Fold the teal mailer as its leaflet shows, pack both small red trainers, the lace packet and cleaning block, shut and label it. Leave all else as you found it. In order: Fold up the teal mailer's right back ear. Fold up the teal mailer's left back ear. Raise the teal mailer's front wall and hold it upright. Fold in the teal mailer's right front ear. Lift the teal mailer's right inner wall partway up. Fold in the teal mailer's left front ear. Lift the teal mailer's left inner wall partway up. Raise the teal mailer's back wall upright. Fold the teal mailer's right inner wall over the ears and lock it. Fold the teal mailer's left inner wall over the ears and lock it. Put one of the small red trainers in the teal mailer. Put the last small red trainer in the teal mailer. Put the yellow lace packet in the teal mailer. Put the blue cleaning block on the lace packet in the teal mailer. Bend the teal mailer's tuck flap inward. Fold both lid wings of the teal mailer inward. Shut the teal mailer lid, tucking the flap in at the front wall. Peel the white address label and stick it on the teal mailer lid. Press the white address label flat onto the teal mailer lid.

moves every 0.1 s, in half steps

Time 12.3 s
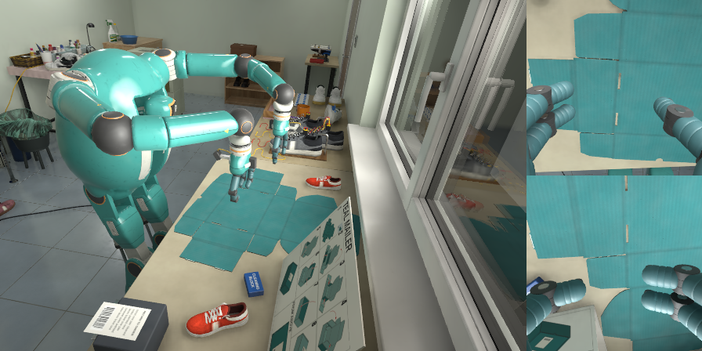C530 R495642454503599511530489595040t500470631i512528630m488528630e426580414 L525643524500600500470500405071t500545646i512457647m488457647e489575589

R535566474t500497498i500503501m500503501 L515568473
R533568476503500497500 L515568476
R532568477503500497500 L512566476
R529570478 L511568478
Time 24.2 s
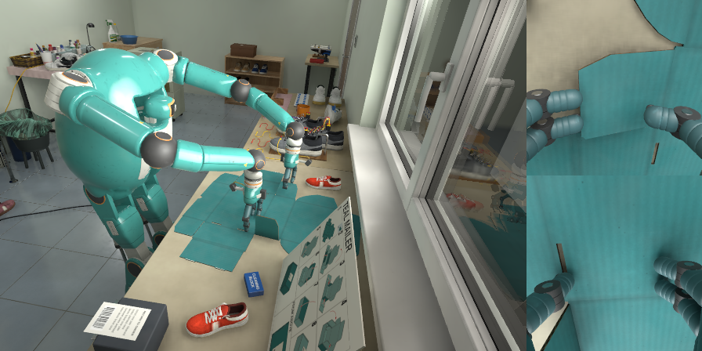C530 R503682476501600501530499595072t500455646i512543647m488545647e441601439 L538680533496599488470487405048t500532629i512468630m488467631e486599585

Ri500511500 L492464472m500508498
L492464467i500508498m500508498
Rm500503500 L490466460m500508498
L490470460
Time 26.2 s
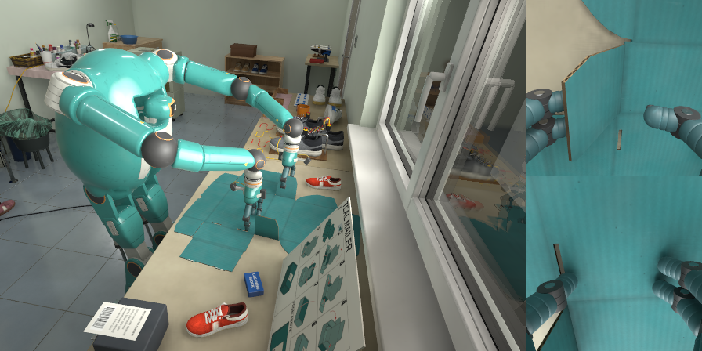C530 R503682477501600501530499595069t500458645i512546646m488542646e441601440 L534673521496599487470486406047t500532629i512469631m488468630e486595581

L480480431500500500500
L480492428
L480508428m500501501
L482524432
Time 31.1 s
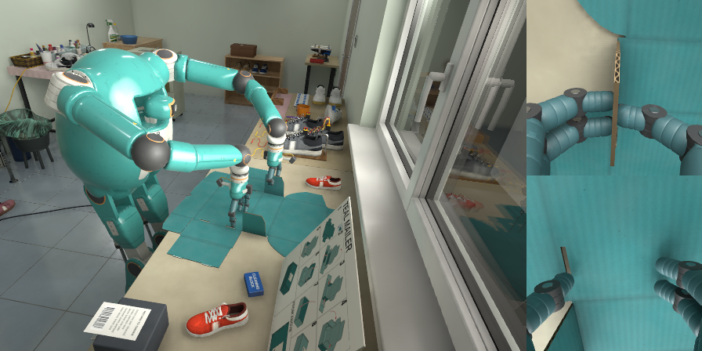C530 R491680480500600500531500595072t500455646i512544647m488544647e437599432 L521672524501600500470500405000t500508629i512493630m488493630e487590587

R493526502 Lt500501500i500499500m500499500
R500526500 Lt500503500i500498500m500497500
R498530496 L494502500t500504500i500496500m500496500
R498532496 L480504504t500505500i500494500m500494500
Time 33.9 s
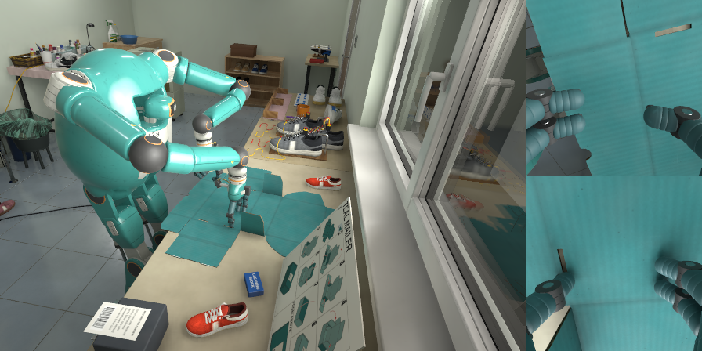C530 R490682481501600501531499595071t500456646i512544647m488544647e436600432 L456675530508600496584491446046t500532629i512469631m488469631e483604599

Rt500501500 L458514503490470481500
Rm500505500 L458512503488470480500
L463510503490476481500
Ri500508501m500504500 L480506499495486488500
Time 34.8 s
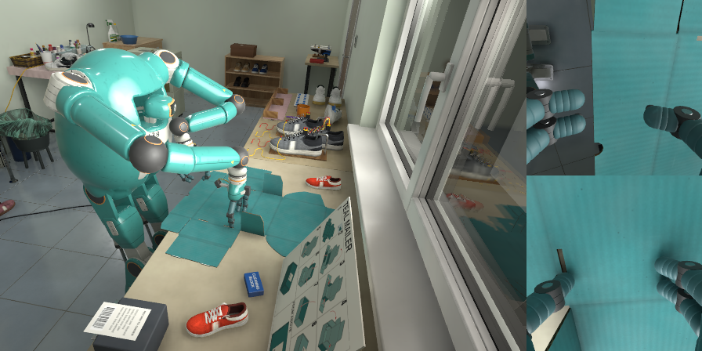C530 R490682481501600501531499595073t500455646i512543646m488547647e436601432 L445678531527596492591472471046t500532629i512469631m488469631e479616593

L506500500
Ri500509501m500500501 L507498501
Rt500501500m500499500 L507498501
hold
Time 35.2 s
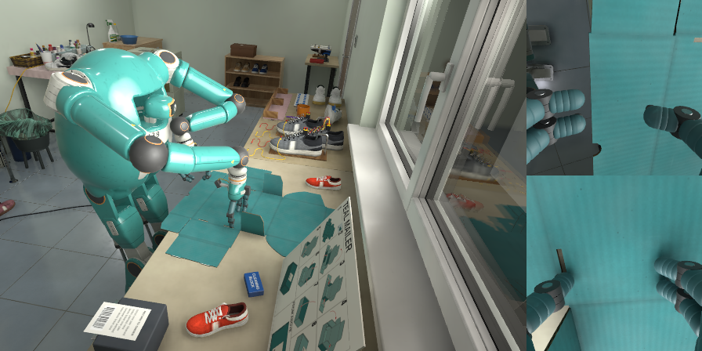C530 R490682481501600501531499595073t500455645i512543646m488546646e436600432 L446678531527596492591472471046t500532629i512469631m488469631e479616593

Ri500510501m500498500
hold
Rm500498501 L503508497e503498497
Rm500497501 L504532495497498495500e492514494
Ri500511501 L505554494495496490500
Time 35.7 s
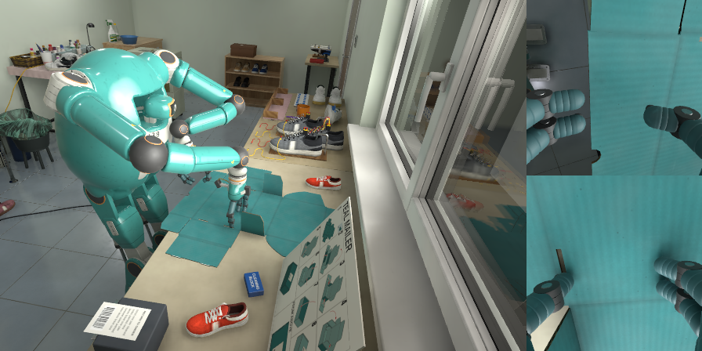C530 R490682481501600501531498595073t500455645i512543646m488546647e436601432 L446682531530595491591469472046t500532629i512469631m488469631e478617593

Rm500496501 L505552494498498493500
L508536496
Ri500512501 L514518496
Rm500495501 L517506496
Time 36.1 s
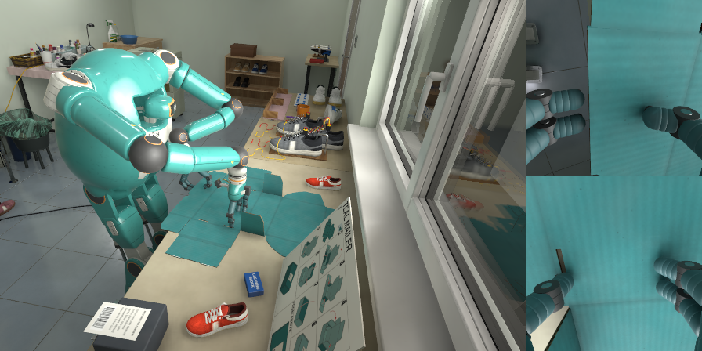C530 R490682481501600501531498595073t500455645i512543646m488546647e436601432 L448688530532594491590467473045t500531627i512469631m488469631e476621593

L517498496t500501502
Rm500494501 L513490498500500503500t500502503
Ri500513501m500494500 L510488498500500506500
Rt500502501 L511490496502500510500t500500501
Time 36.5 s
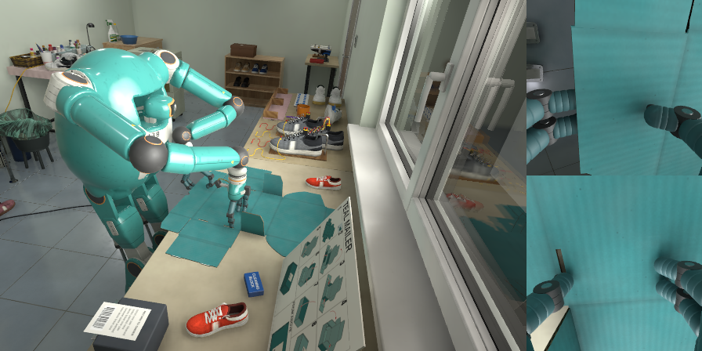C530 R490682481501600502531498595073t500454645i512543646m488546647e436601431 L450686529530595491591469472047t500533630i512468631m488469631e477619593

Rm500493500 L514484496506500515500t500499500
L520476496507500519500t500499499m500500499
L524468494506500521500m500501499
Ri500513500 L530460489504498520500e520454507
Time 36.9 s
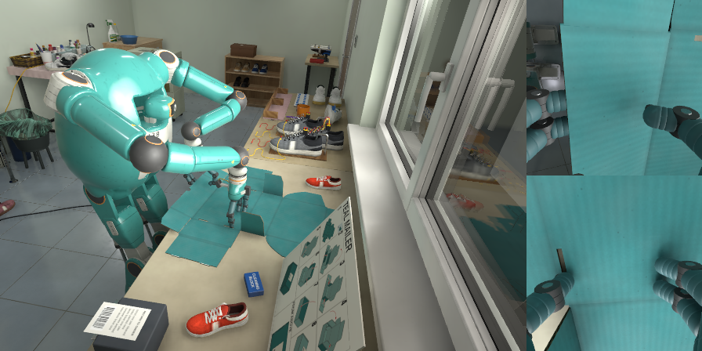C530 R490682481501600501531499595071t500455646i512544646m488543646e436601432 L453681529517598495594483471048t500532630i512466631m488467631e480613595

L539456485i500504499e520452501
Ri500513500 L550454482502500504500t500503503i500499504m500499504
L561458481t500507510i500490517m500489517
L572464477t500512515i500490517m500490517
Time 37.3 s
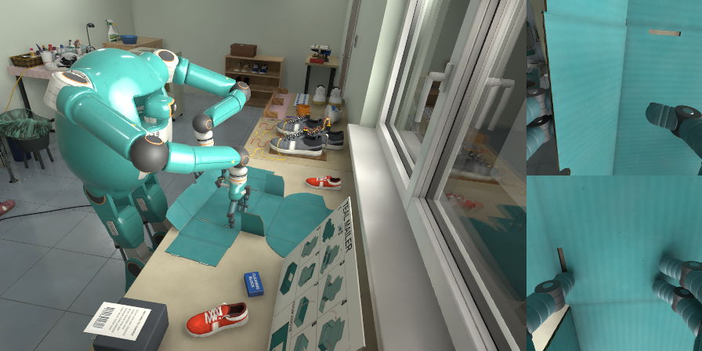C530 R490682481501600501531499595073t500455646i512548646m488542646e437601432 L462672525514599496595486471064t500537636i512455642m488455642e484604596

Rt500501500i500509501m500497501 L580474476t500509512i500495513m500495513
Rm500498501 L584486475i500503506
Ri500505501 L583504476502498504500i500506503m500507503
Ri500504501 L568514482504498508500i500509501m500509501
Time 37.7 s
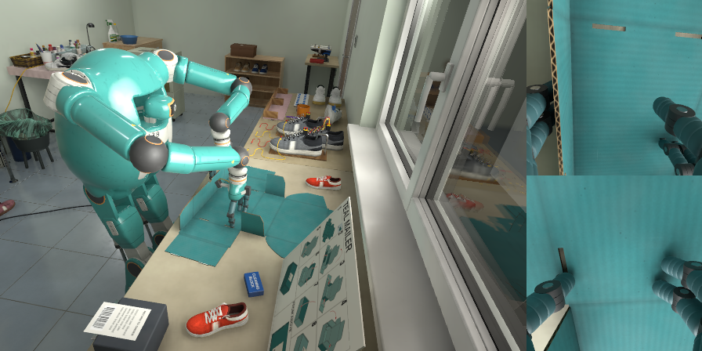C530 R490682481501600501532498595073t500456645i512549647m488543646e436601432 L478669521511599497595489472079t500544646i512449650m488448650e485599595

Ri500503501m500498501 L526508494504500514500t500501500i500511500m500512500
Ri500502501m500499501 L484500507504500520500i500511499m500512499
Ri500501501 L460508513506500524500t500501500i500510498m500511498
L454526514508500525500i500508498m500509498
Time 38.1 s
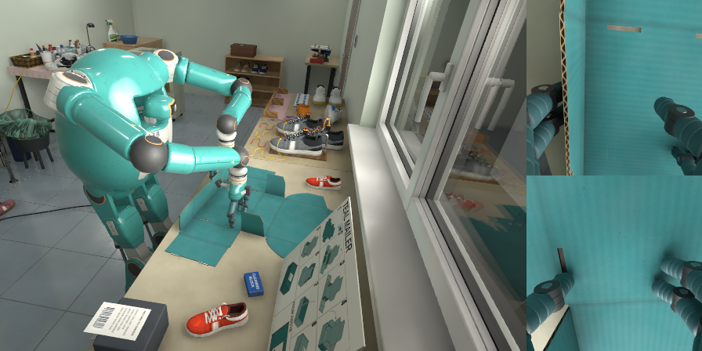C530 R491682481501600501532498595073t500455645i512549647m488542647e436601432 L473671522495600501596505471070t500545646i512459649m488458649e485600595

Ri500500501m500500501 L465544510506500518500i500505497m500506497
Ri500499501m500501501 L482550506i500502498e493524496
Rt500500501i500498501 L495544503502500501500i500498498m500501498
Ri500497501 L502536501i500496499m500499499
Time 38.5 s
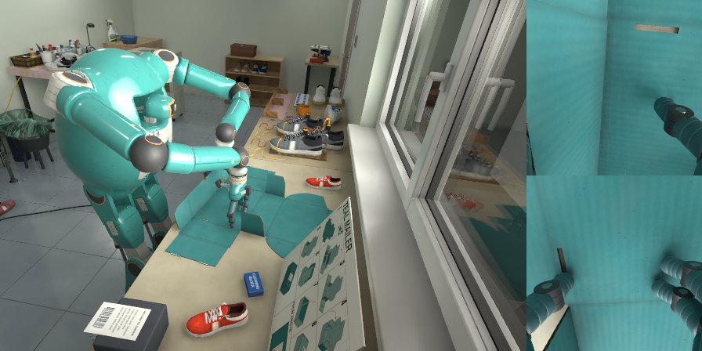C530 R491682481502600501532498595073t500455645i512548647m488542647e436601432 L469679523490599503595511471068t500545646i512460646m488460646e484604594

Ri500496501m500502501 L502536501i500496500m500499500
Ri500496501 L503530500i500496500m500499500
Ri500495500m500504500 L502528501m500499500
L499526502t500503501i500498500m500499501
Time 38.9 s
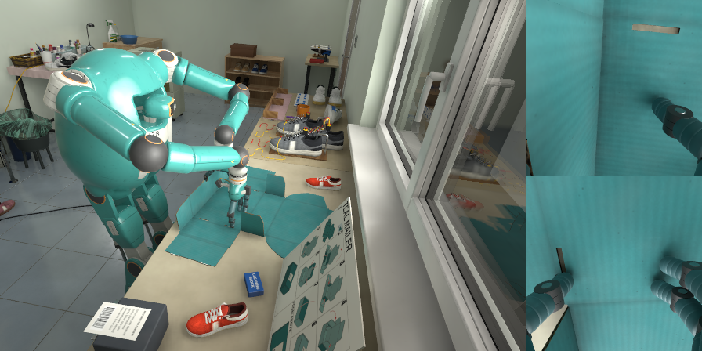C530 R491682481502600501532499595073t500454646i512548646m488541647e436601432 L469681523492600502596508472069t500543644i512456646m488458646e483605594

Rt500501500i500494500m500505500 Lm500499501
Ri500493501 Lt500504501m500499501
R493526496i500492501m500506500
R493508496497500503500t500502501m500507501 Lt500505502
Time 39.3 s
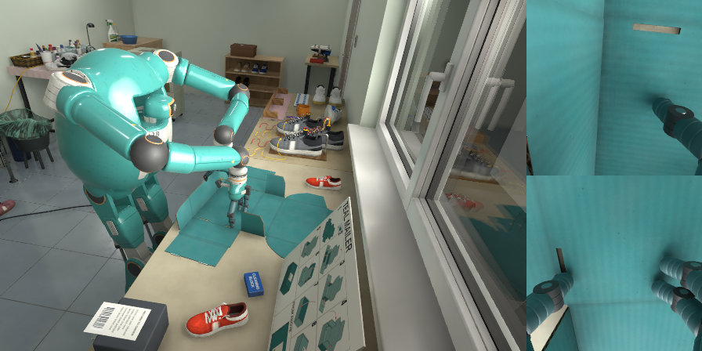C530 R490682481501600501532499595074t500454645i512548646m488543646e437601432 L469681523493600501596507472071t500543644i512455646m488456647e483606595

R490488499497498503500i500491501
R483468499499484502500i500491501 Lt500506502i500501500
R477452496500470500500t500500499i500498500m500499500
R470454493499464502500i500503500m500497500 Lt500507502
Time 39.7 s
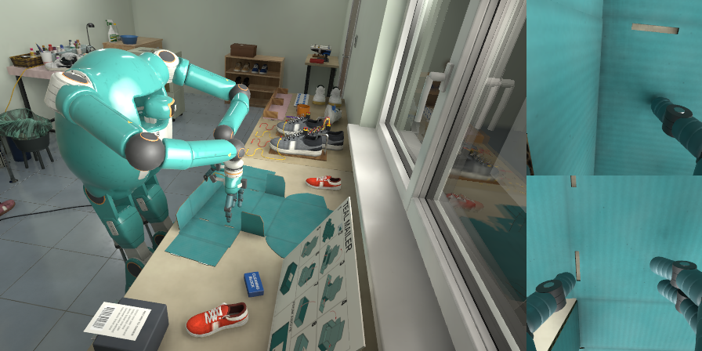C530 R486674481501600500518500598070t500456646i512540647m488547647e435597428 L469680523494600501596507472070t500542645i512455646m488456647e483606595

R470460493499464502500 Lt500508502
R467466493499464502500t500499500e488466474
R465470492500464503500 Lt500509501
R465474489500464503500 Lt500510501i500501501
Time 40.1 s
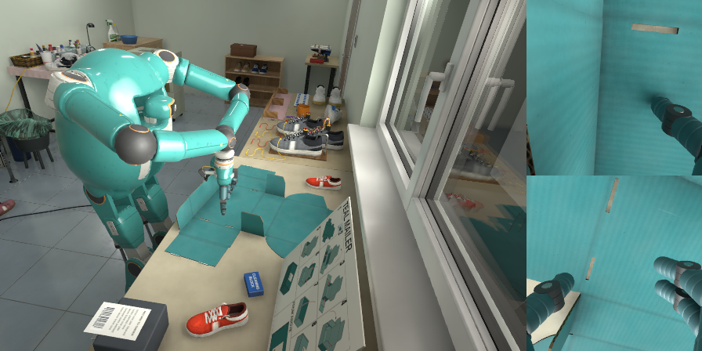C530 R478666479500600500491500600072t500455645i512543647m488545647e433590422 L469680523494600501596506472070t500542646i512456646m488456647e483606595

R463476487502464501500
R461478488502464501500 Lt500511501m500501500
R458482488500464503500i500501500m500499500 Li500501500
R454484487499464502500 Lt500512500
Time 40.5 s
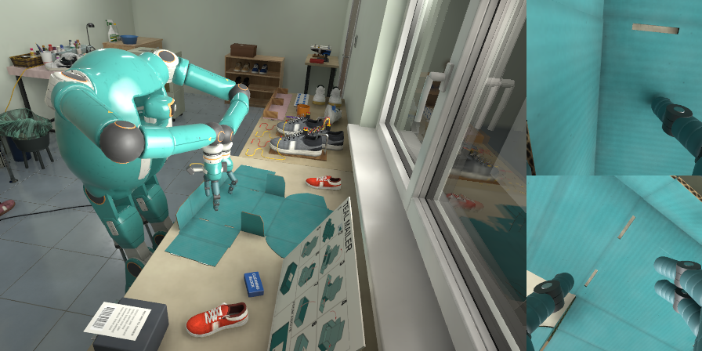C530 R469661476501600500465500594072t500455645i512543647m488545647e428586416 L469680523494600501596506472070t500543646i512456647m488456647e483606595

R449486486499464502500
R446488486500464503500 Lt500513500
R444490486500464503500
R439492488502464501500
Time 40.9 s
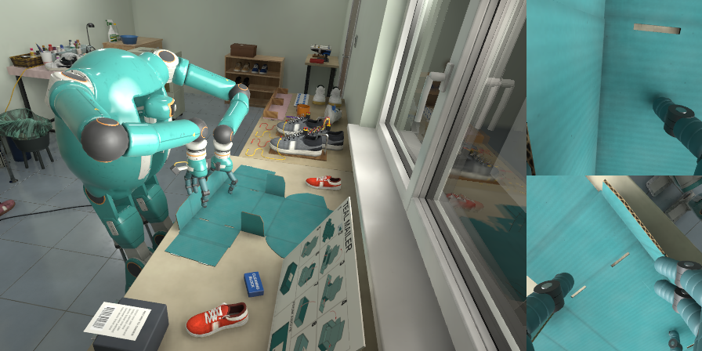C530 R457658474501600500441501581072t500455645i512543647m488544647e421582410 L469680523494600501596507472070t500544645i512457647m488456647e483606595

R435494490502464501500 Lt500507501i500502500m500503500
R431494494500464503500 Lt500500501i500504500m500505500
R429496497499464502500 Lt500497500i500505498m500505498
R430500499499464502500e475488484 Li500505497m500505497
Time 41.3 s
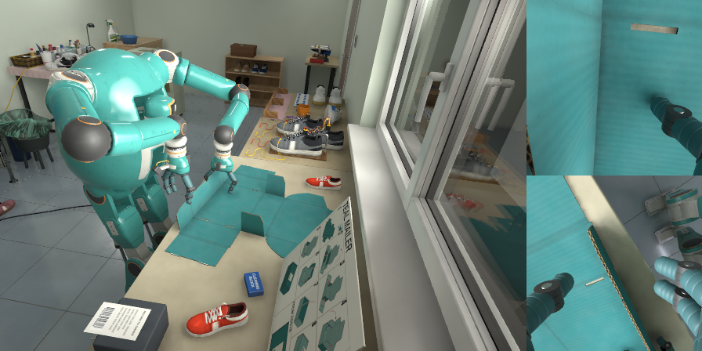C530 R441656473501600500422501562072t500455645i512544647m488544647e414580405 L470681523494600501596506472064t500541645i512461646m488460645e483606595

R432510500500464503500e479496488 Lm500503498
R438530505502464501500 Li500501499
R444554507502466501500 L495524503
R462572507500470500500 Lt500501501i500499500m500499500
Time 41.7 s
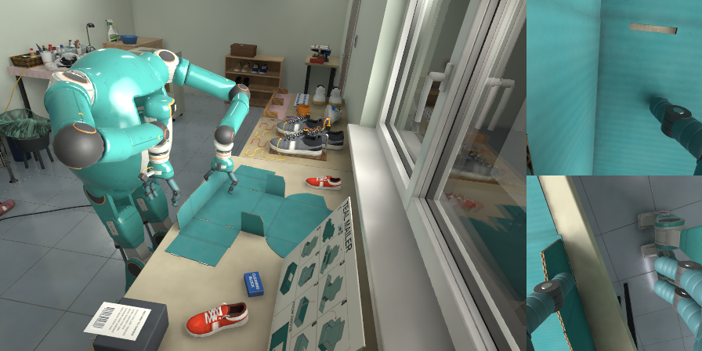C530 R428664474501600500408501540072t500455645i512544647m488544647e411583403 L470681523493600502596507472062t500541644i512462644m488462644e483606595

R485578503499478502500 Lt500502501i500498500
R516560485502488501500 Lt500503501m500498500
R543536471503496500500 Lt500504501i500498500
R557520473506500500500 Li500498500
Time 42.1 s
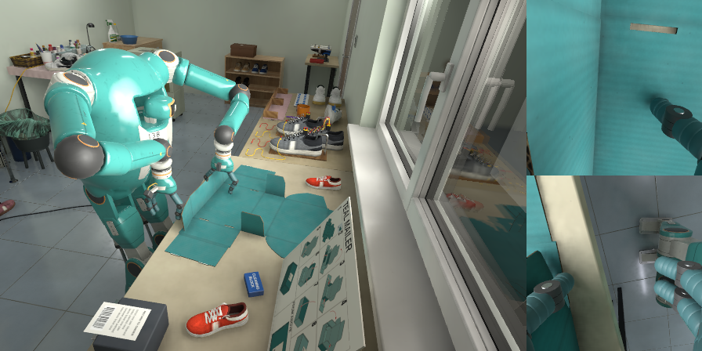C530 R431675471500600501405500532072t500455645i512544647m488544647e409590403 L470681523493600502596507472064t500541644i512461644m488460644e483606595

R563514485507500498500 Lm500499500
R568512500507500498500
R570510517507500498500 Li500499500
R565506534507500498500 Lt500505501
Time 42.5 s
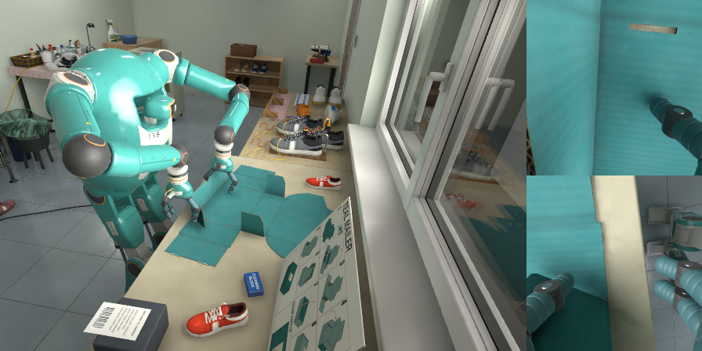C530 R446677472502600506405500532072t500455645i512544647m488544647e412590405 L470681523494600501596507472065t500541644i512459644m488459644e483606595

R558502549507500498500 Lt500505502
R542502556507500498500
R525502550
R514502530504500498500
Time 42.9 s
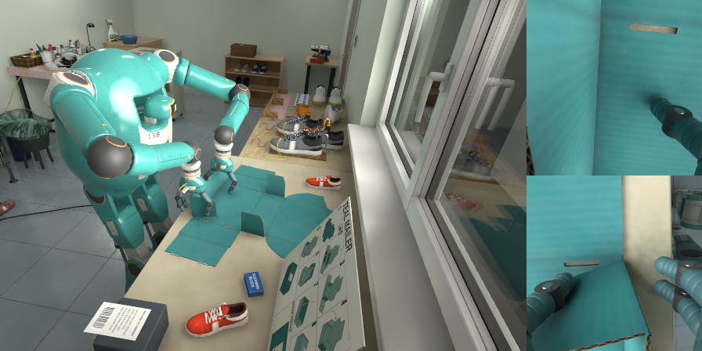C530 R454677483503599510405500532072t500455645i512544647m488544647e421594412 L470681523494600501596506472065t500541644i512459644m488459644e483606595

R505502510
hold
Rt500499500
hold
hold
R503500500
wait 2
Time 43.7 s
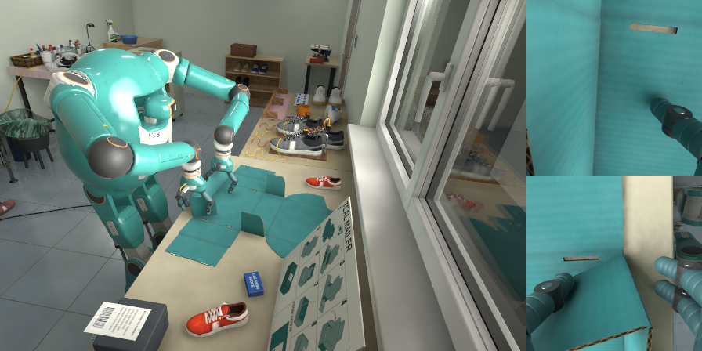C530 R454677483504599511405500532072t500455645i512544647m488544647e421594412 L470681523494600501596506472065t500541644i512459644m488459644e483606595

R503502503
R503502524
R502504547
R497504556
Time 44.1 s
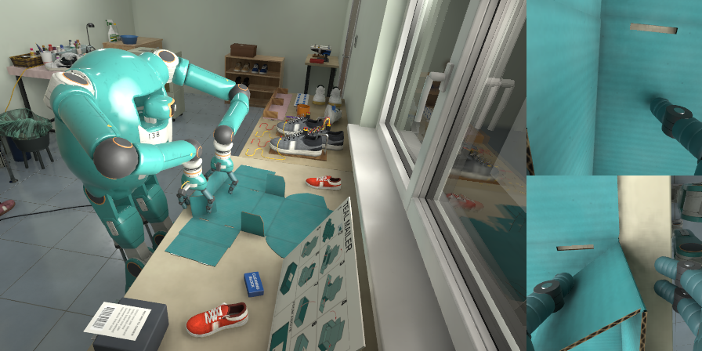C530 R454677488504599511405500532072t500455645i512544647m488544647e424596415 L470681523494600501596506472065t500541644i512459644m488459644e483606595

R490504549
R485504540
R484506531t500501500
R490504518e509502511
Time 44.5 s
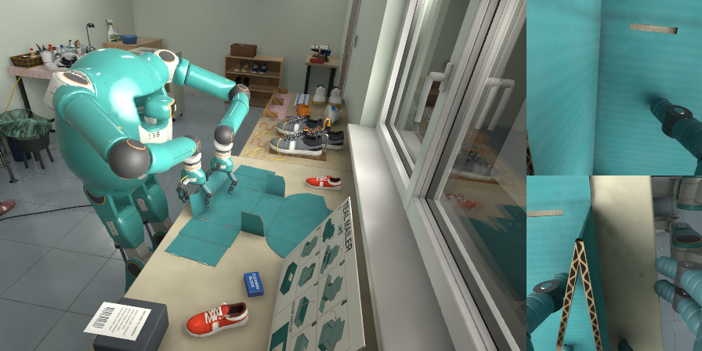C530 R451678497504599511405500532073t500454645i512544647m488544647e429599421 L470681523494600501596506472065t500541644i512459644m488459644e483606595

R499502502502502501500
R517494470501514498500
R529486441500528500500
R524484434499536502500
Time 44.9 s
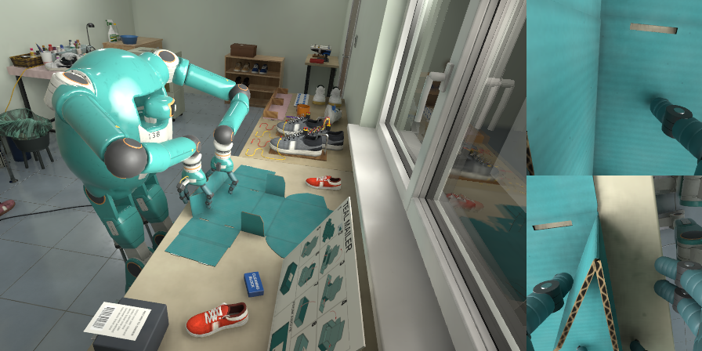C530 R454677492505599511409500542073t500454645i512544647m488544647e426597417 L470681523494600501596506472065t500541644i512459644m488459644e483606595

R511486441497536503500
R496488439495536503500
R490492428492534506500t500504496i500496494m500496495
R489502414489532509500t500508491i500489484m500488485
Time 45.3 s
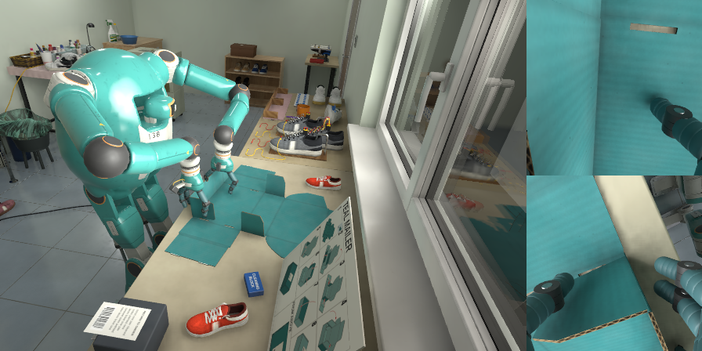C530 R454674478505600506424500564070t500456645i512542646m488543646e419593410 L470681523494600501596506472065t500541644i512459644m488459644e483606595

R490508407488532511500t500511486i500489485m500489485
R494510414492534506500t500511492i500501501m500500501
R500506429497536503500t500511497i500496502m500495502
R507504446499534502500t500517496i500488499m500487499
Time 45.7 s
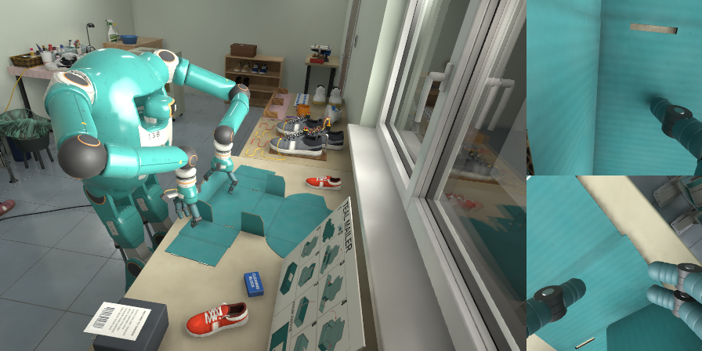C530 R452675460500600500442500582049t500470634i512535638m488535639e410590403 L470681523494600501596506472065t500541644i512459644m488459644e483606595

R509504455500534500500t500494500i500498493m500498493
R510502464500536500500t500493497i500502494m500503494
R510502467500538500500t500492497i500505496m500506496
R512504468500536500500t500499498i500501499m500501498
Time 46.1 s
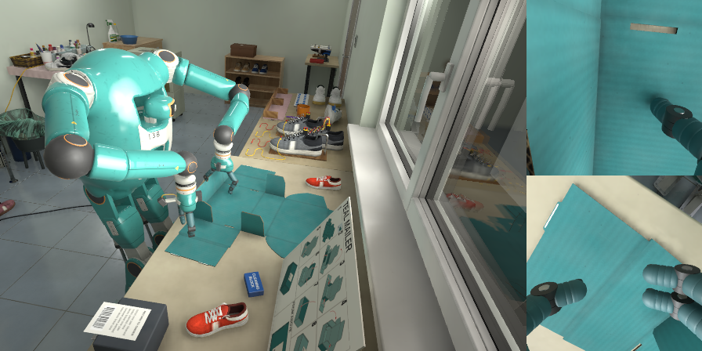C530 R454675451500600500466500594045t500469630i512531631m488531632e405589401 L470681523494600501596506472065t500541644i512459644m488459644e483606595

R512506468500536500500t500499500m500500499
R514506468502536501500t500499500
R513508469504536501500
R513510469506534500500e485496493
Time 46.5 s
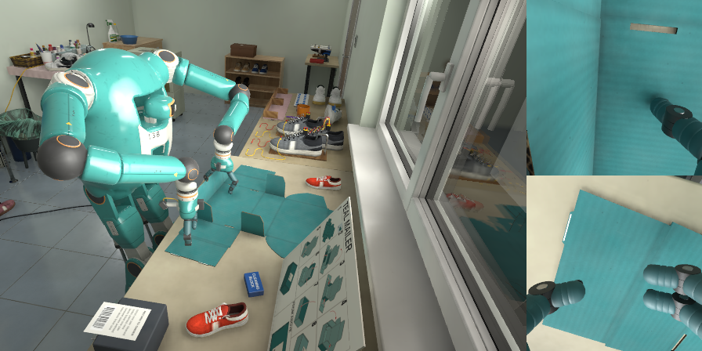C530 R456677445500600501492499600046t500468630i512531631m488531631e402589400 L470681523494600501596506472065t500541644i512459644m488459644e483606595

R512512468508534499500
R512510468510534498500
R509512471511534499500
R510514472511534499500
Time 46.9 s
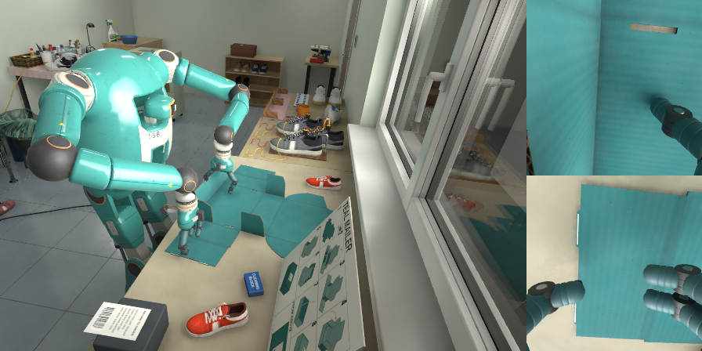C530 R458679438502600508518492598046t500468630i512531631m488531631e398589398 L470681523494600501596506472065t500541644i512459644m488459644e483606595

R510516472510532498500
R506526481507520498500
R504536493
R503538500
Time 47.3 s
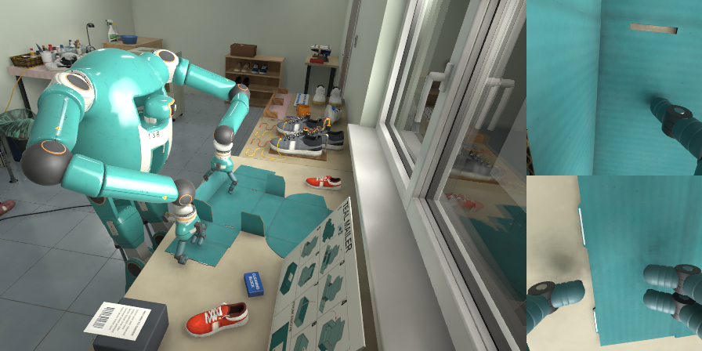C530 R459684434505599513532486594046t500468630i512531631m488531631e396592398 L470681523494600501596506472065t500541644i512459644m488459644e483606595

R503530503
R502518501500500500500
hold
R500514503t500499503
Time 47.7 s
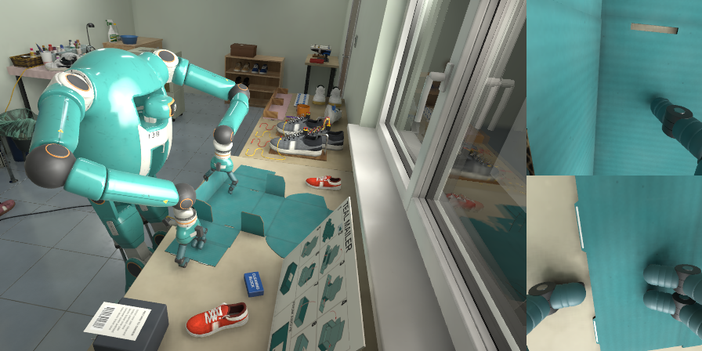C530 R460687434505599512533487594045t500469627i512531631m488531631e397594398 L469681523494600501596506472066t500541644i512459644m488459644e483606595

Rt500498504
Ri500501499
R502510507t500498505 L497526503
R504506511 L497530503
R507506519t500498505
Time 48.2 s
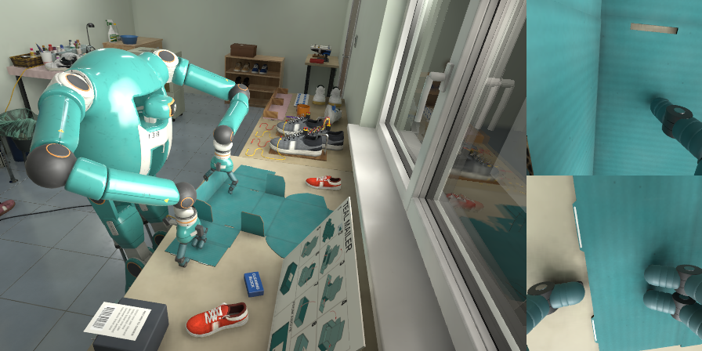C530 R460686435505599511533488594047t500467629i512531630m488531631e397593398 L470681523495600501596506472065t500541644i512459644m488459644e483606595

R509508523
R506506518
R504502511
R504498508t500503502
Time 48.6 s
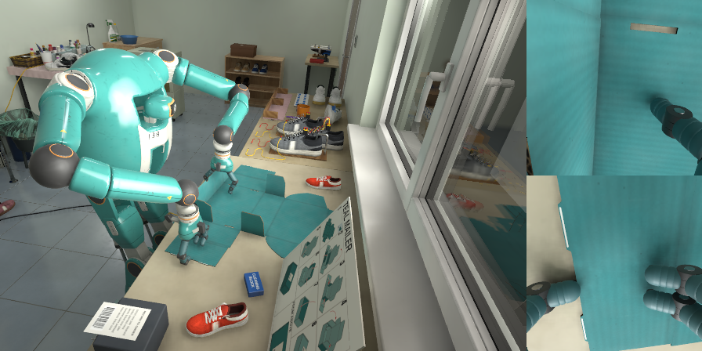C530 R461685437504599511533488594051t500464631i512531630m488531631e398594399 L470681523495600501596505472065t500541644i512459644m488459644e483606595

R504492508t500504501
R504484508t500506500
R504478508t500507498
R504482508t500508498
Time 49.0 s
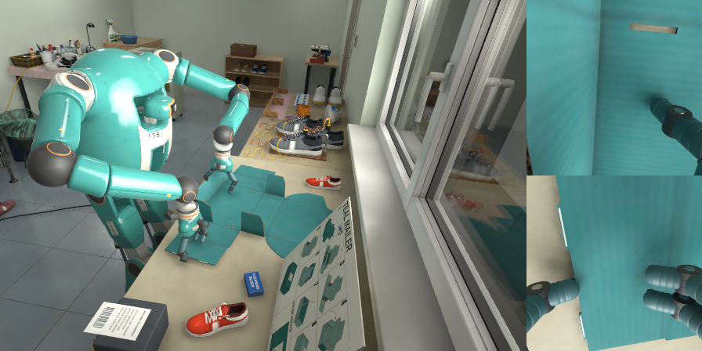C530 R461682438505599512532487594051t500463633i512531630m488531631e398592398 L470681523495600501596505472065t500541644i512459644m488459644e483606595

Rt500509497
Rt500509496
Rt500510496
R504498511t500510496
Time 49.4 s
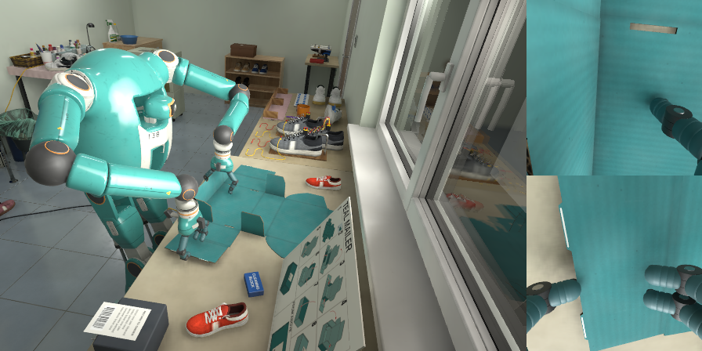C530 R461681437505599512532487594050t500464632i512531630m488531631e397592398 L470681523495600501596505472065t500541644i512459644m488459644e483606595

R506484515t500510495
R507470519t500510495
R509462526t500511495e510478501
R511462533
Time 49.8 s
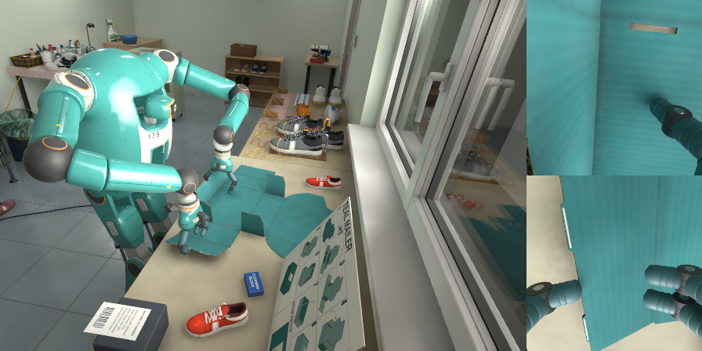C530 R461676439505599512533487594049t500466630i512531630m488531631e398589398 L470681523495600501596505472065t500541644i512459644m488459644e483606595

R515464539
R513472537t500510498
R502492504
R489518467
